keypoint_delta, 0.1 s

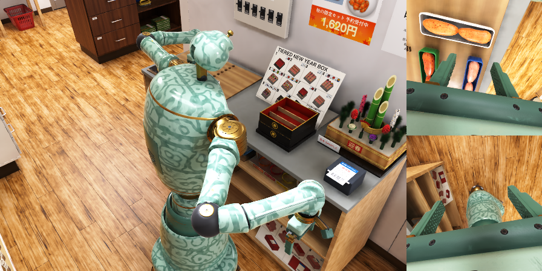R 270 954 612, 1 100 1, -72 1 -69, 110. L -65 972 1708, 1 100 -1, -74 0 -67, 61. Base. Camera 1112, -2 65 76, 100 4 0

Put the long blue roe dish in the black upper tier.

R500500500 L463506537495499498502499504 B500500500
